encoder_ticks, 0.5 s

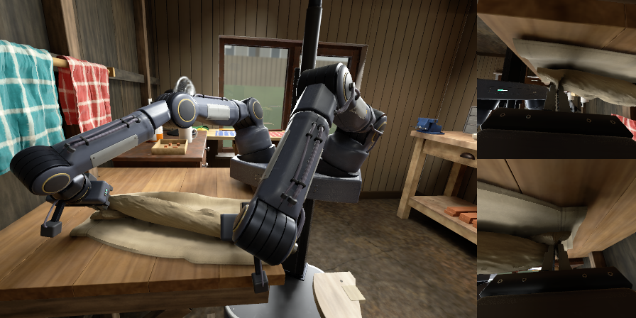R joints 9 82 -14 22 -35 109 -41, 553 -394 858, -61 -38 -70, 52 -85 0, 6. L joints -21 81 -30 54 46 103 30, 456 -25 864, -74 -45 -50, 52 -85 1, 4. Torso joints 526. Base. Camera 877 153 1156, -87 -40 -28, -43 90 4
2145,2978,1884,2293,1649,3286,1587,6,1806,2971,1711,2662,2571,3223,2389,4,526,0,0,2048

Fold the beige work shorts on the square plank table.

2149,2992,1887,2266,1652,3293,1579,8,1817,2983,1711,2639,2568,3230,2391,0,526,0,0,2048
